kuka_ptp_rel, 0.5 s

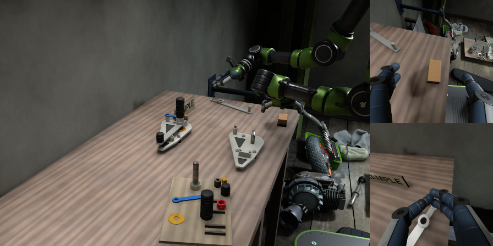R joints 31 16 68 64 -83 21, 664 -368 81, 81 13 -58, 15 -99 0, 0, tips 0 -4 145, 12 5 146, -12 5 146. L joints -31 4 87 57 -106 22, 361 -152 76, 0 -73 -69, -100 1 0, 124, tips 0 71 146, 12 -70 147, -12 -70 147. Torso joints 690. Base. Camera 396 1188 596, 24 -88 -41, -97 -26 0

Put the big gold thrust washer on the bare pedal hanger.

R: PTP_REL {A1 0.03, A2 -0.11, A3 0.10, A4 0.32, A5 0.20, A6 0.58}
R: GRIP(35.6)
R: SET_thumb({thumb_x 0.0, thumb_y -18.5, thumb_z 0.7})
R: SET_index({index_x 0.0, index_y 17.7, index_z 0.1})
R: SET_middle({middle_x 0.0, middle_y 17.7, middle_z 0.1})
L: PTP_REL {A1 4.53, A2 -6.37, A3 15.94, A4 -14.25, A5 -4.28, A6 -9.35}
L: GRIP(82.4)
L: SET_thumb({thumb_x 0.0, thumb_y -16.5, thumb_z 0.1})
L: SET_index({index_x 0.0, index_y 17.3, index_z 0.2})
L: SET_middle({middle_x 0.0, middle_y 17.0, middle_z 0.1})
